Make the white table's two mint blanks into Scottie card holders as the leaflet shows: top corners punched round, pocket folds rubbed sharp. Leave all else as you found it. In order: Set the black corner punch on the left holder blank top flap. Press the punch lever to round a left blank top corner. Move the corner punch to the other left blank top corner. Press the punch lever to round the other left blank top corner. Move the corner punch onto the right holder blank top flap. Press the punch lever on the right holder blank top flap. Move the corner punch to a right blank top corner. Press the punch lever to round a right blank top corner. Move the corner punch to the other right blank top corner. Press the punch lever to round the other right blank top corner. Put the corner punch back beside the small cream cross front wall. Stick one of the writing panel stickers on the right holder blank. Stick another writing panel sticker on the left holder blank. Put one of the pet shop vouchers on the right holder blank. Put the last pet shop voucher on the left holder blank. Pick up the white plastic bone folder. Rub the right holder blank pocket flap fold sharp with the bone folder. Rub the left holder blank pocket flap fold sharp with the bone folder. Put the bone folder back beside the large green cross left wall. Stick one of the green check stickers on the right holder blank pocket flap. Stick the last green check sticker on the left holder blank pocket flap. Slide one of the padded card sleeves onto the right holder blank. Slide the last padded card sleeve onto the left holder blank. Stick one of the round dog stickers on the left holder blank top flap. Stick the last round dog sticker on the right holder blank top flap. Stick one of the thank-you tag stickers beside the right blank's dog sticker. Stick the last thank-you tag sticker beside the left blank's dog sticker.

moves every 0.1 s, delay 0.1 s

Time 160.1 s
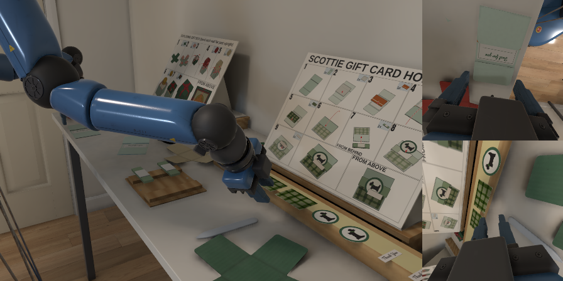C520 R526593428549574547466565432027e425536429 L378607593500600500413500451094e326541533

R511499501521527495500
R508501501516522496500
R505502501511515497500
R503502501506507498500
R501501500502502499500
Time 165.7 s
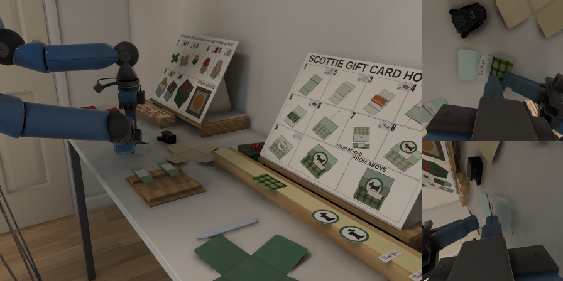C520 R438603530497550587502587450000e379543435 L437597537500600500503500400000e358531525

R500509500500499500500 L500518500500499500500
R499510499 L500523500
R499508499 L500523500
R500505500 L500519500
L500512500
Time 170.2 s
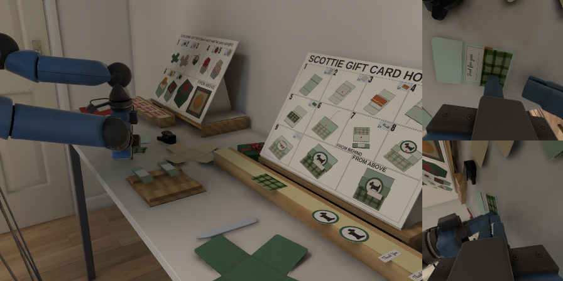C520 R438604519496550586503587450009e375542435 L432611532500600500504500400000e354533523

R507490496500502500518 L499495500
R517481491499505500500 L499489500
R529477483498510501500 L500491500
R540477477498514501500
R549485471498517500500
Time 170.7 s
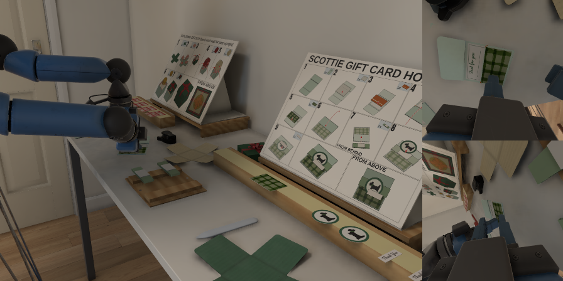C520 R445597515503551586498586449027e373542435 L432608532500600500504500400000e353534522

R553495467498519500500
R553500464499519501500
R553500462499519501500
R552500460498519500500
R550500459498520500500
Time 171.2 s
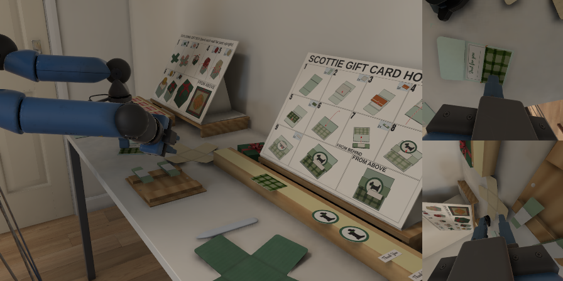C520 R476593494533554577477584451027e378543441 L432608532500600500504500400000e354534522

R548500458499520500500
R548501455499519500500
R547500454499519500500
R545500453499519499500
R543501451499519499500
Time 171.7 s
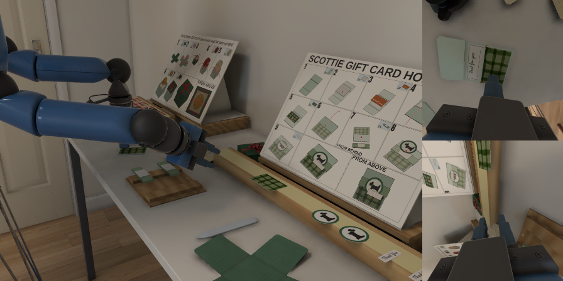C520 R499593472556555562462583460027e389544442 L431608532500600500504500400000e354534522

R540501452500518499500
R532501461500515500500
R522501473500511500500
R511501486
R503500495499502499500
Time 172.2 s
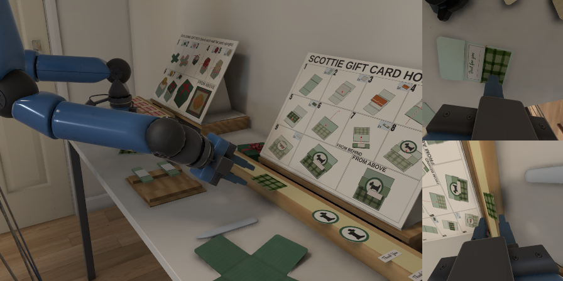C520 R519593449572554543453584472027e400543440 L432608532500600500504500400000e354534522

hold
hold
R506504504
R513510508
R517513511
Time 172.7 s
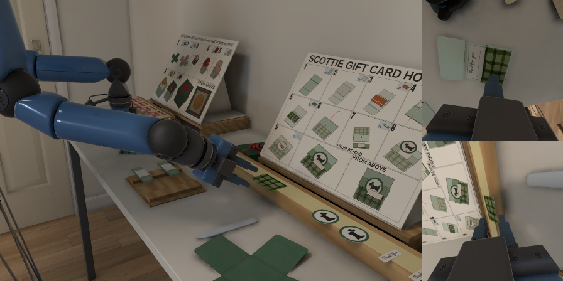C520 R521595450573554542453584472027e401543439 L431608532500600500504500400000e354534522

R518513511500501501500 L501500500
R515511509
R510508506500500500500
R505503503
hold
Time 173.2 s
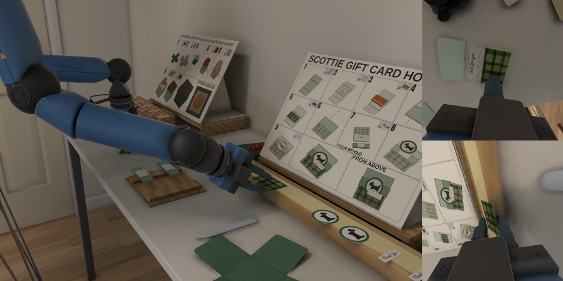C520 R529601455573555542453584473027e411541439 L432608532500600500504500400000e354534522

hold
R499500500500500500473
hold
hold
hold
hold
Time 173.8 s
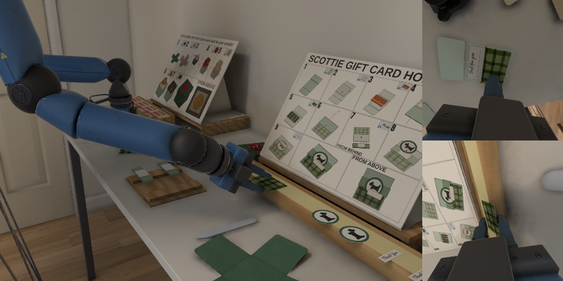C520 R529601455573555542453584473026e411541439 L432608532500600500504500400000e354534522

hold
hold
hold
R500496500 L494490506500498500500
R499491500 L486480513500496500500
R497481499 L476477524500493500500
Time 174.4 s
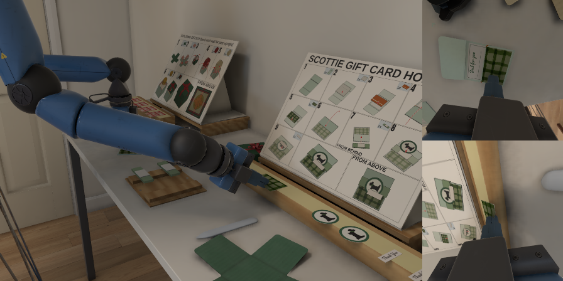C520 R529601455572555542453584472000e411541439 L431607533500600500505500400000e352534523

R492471501501499499500 L465478533499490500500
R481466513502495497500 L456484540500488500500
R467483529501491499500 L452493543500487500500
R465495544501488500500 L454499544500486500500
R463503552501485500500 L458501545500486501500
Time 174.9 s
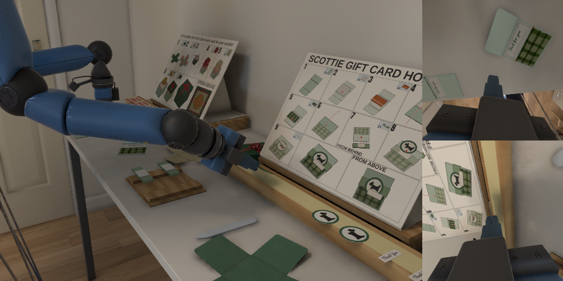C520 R523592459570555545454584470000e403543441 L415598548500600500521500402000e337540526

R461505555501484500500 L460501544500486501500
R459503555501484500500 L460500542501487501500
R455501553501483500500 L465499534501489501500
R452499551501483499500 L474498524501492500500
R451499551501483499500 L486498513
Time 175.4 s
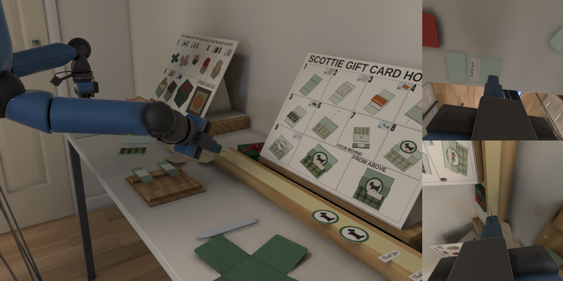C520 R502593487555554563464584460000e390544442 L392598572500600500545500411000e326542527

R451500550501483500500 L496500504
R452501548501483500500 L500500500500500501500
R451501547501483500500 L501500500
R448501547501483501500
R446499546502483500500
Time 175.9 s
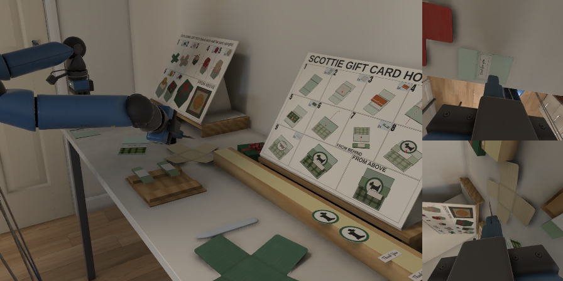C520 R475592515533553578479585451000e383544439 L387597577500600500550500413000e325543527

R445499544502482500500
R444500542501482500500
R444500540501482500500
R443500539501482500500
R442500538501481500500
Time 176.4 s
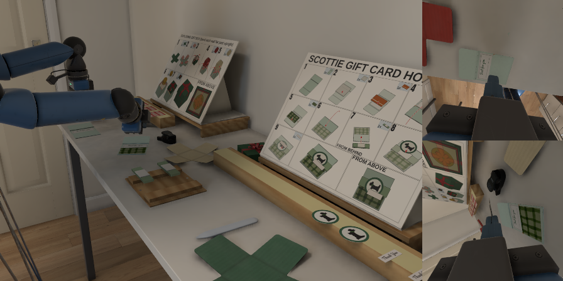C520 R442592542504552585497586448000e384544437 L387597577500600500550500413000e325542527

R441500537501481500500
R440500535501481500500
R440501533501481501500
R443510530501481501500
R448519526500482500500
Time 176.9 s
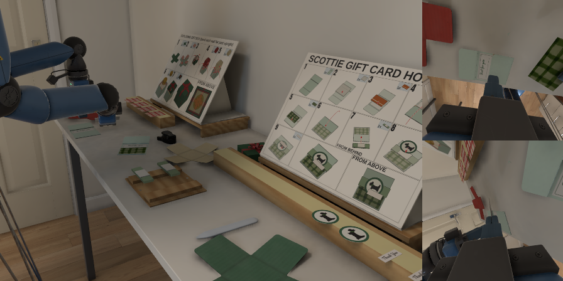C520 R409593561474551582515586452000e390544444 L387597577500600500550500413000e325542527

R461523519500487500500
R474522512501491500500
R487513505
R497504501
hold
